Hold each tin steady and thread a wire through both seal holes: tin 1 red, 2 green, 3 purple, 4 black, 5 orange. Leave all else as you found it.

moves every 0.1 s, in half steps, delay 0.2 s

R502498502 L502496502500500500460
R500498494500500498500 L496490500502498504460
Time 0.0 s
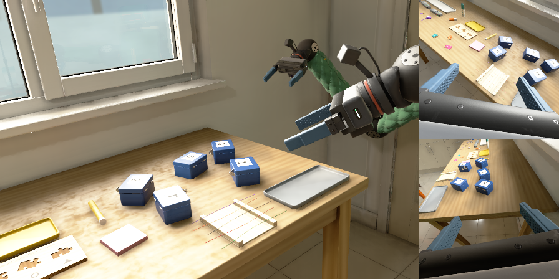C519 R556564581433544440431493573110e677632629 L532554400417547530536502593110e651533281

R497500484502502496500 L488482499505496510460
R491504467503504492500 L474466496511490517460
R484506449503508488500 L461446495518486527460
R476510430505510484500e441486487 L452428498525484538470
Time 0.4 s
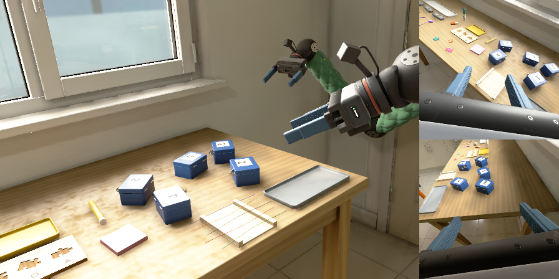C519 R555565579433546442432494573110e675631630 L530552399415543530533501594053e651533281

R471512414506512479500e424482480 L448412502532486546500
R469514408506512477500e416480474 L456404507536490549500
R470514404506512475500e409478467 L469396512538494553500
R470516404506514477500e407480459 L484396521538502553500
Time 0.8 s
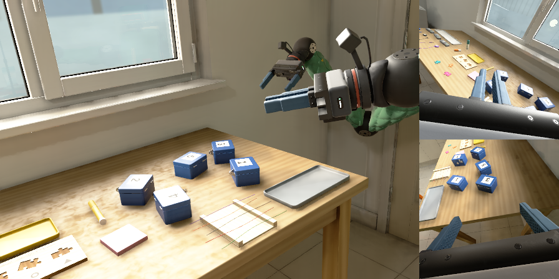C519 R550567565435555447437499577110e664628628 L521539399405517526525492597013e645539282

R471516406508514477500e406480453 L496398530536510553500
R471518408508514479500e408480447 L511404537534516551500
R471518408508516479500e411482441 L524410544530522552500
R471520406508516479500e413482435 L538414553528530550500
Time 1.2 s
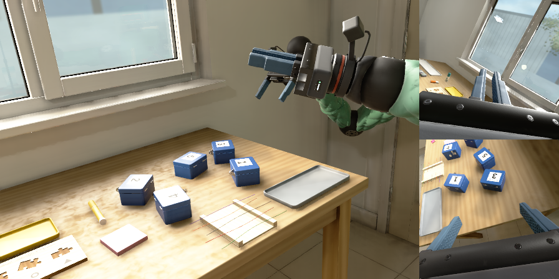C519 R541572542442570458446506584110e645623620 L515516403408470526534474590013e636546284

R471520408508516479500e417474438 L547424559524536548500
R473522408509516481500e423452460 L555436564518540547500
R471524406511518481500e426430476 L562450573511544543500
R471524410511518483500e429410486 L561472582501544534500
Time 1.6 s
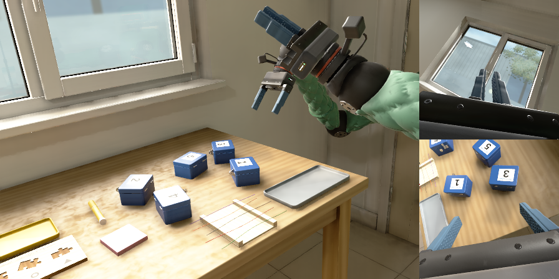C519 R535576525449580468456508590110e627619608 L521501412428439533558473577013e626553288

R473524410509516483500e430414475 L555492588488542525500
R473526410509518483500e426420458 L542520595475538514500
R471526412511518483500e428418449 L526544596462532503500
R473524416509516485500e436426445 L512564599453526494500
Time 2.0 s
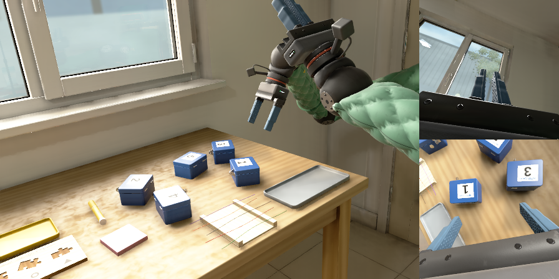C519 R528582504457588481470506595110e611601603 L533495429458424550583489554013e616562294

R478520429507514489500e448434452 L501578592449518488500
R486516449505510492500e461452459 L490588583447512486500
R491508465504506494500e473476464 L482594574444504482500
R496504480502504496500 L476584554453496484500
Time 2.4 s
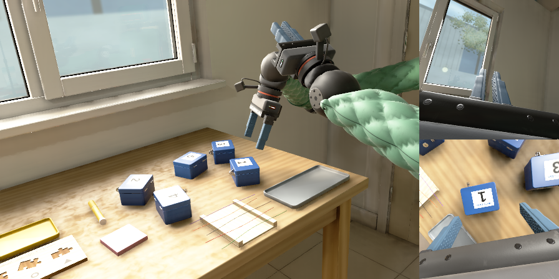C519 R521589485465594493483501599110e598585593 L535511450469448580593501537013e610565297

R499498492 L481564536465494487500e479522518
L486546523475494488500e480544522
L485542519479492490500e480546524
L481544518479490490500
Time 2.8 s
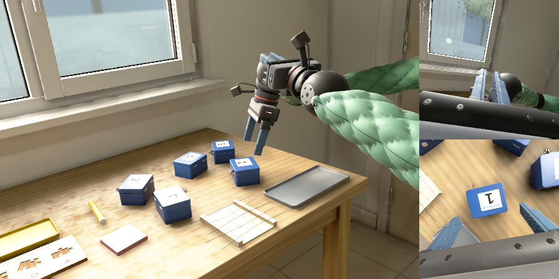C519 R520590482468595496486500599110e594581588 L530526459464475590593503538013e605568301

L469556512473484482500
L452578506468476470500e472536530
L448586496469468462500e470532532
L449584486473464458500e470526530
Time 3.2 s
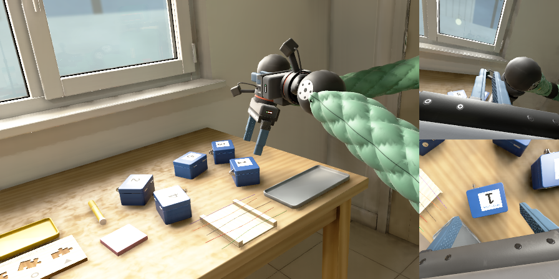C519 R520590482468595495486500599110e594582588 L523539462453499589589500547013e602577305

L456580479478462454500
L464574473484460453500
L471572466486456455500
L477568460487454457500
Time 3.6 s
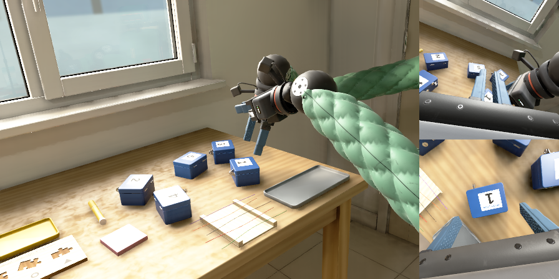C519 R520590482468595495486500599110e594582588 L512557458437531572571484569013e596582311

L484562455485452459500e472506526
L490558451485450461500
L496550448485448465500
L502544444486446469500e472490522
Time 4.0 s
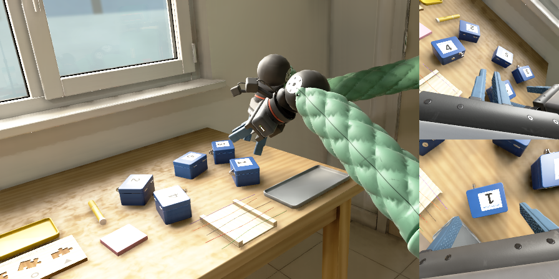C519 R520590482468595495486500599110e594582588 L507572449431557544537475590013e591585316

L509534441486446473500e473484520
L515528437484442477500
L519520438482442481500
L523516440483442483500e472492528
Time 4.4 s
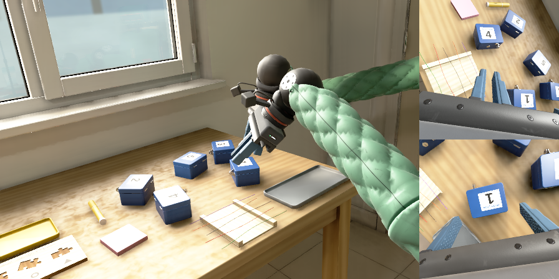C519 R520590482468595495486500599110e594582588 L507581437434575511494480598013e586582320

L524518444483446487500e477468514
L524524454483456491500e484456501
L521534464487466493500e490464499
L514542477492478495500e496474496
